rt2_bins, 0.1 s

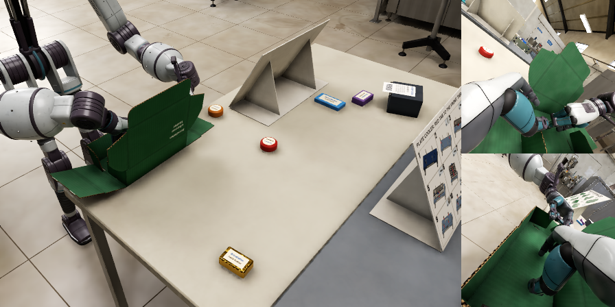R 622 -32 823, 12 1 -99, -5 100 0, 41, tips 21 16 153, 21 100 154, 8 54 91. L 609 119 878, 6 -97 -24, -100 -6 -1, 20, tips 27 -31 153, 23 -89 155, 8 -54 92. Base. Camera 1503 -544 1618, -52 57 -63, 74 67 0

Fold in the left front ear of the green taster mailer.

0 128 128 128 128 128 128 163 128 128 128 128 128 128 128 128 128 128 128 128 128 128 128 157 127 129 127 128 128 128 128 128 128 128 128 128
